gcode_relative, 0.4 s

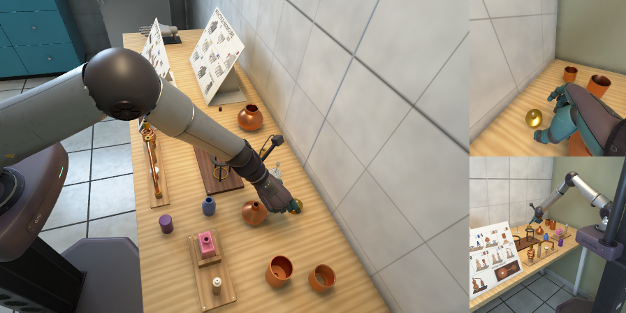R 745 90 77, 53 24 -81, 41 -91 0, 47, tips 15 4 125, 15 88 126, 6 44 75, -10 41 66, -22 39 60. Base. Camera 504 -300 724, 10 65 -75, 99 -7 8

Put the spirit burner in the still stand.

G91 G1 X-0.3 Y-0.7 Z-1.3 A0.0 B0.0 C0.0 S22.2
M100 (thumb) 0.5 10.0 -1.1
M100 (index) 0.5 -10.2 -1.1
M100 (middle) 0.0 -0.2 -2.5
M100 (ring) 0.0 -0.3 -2.5
M100 (little) 0.2 0.0 -1.8
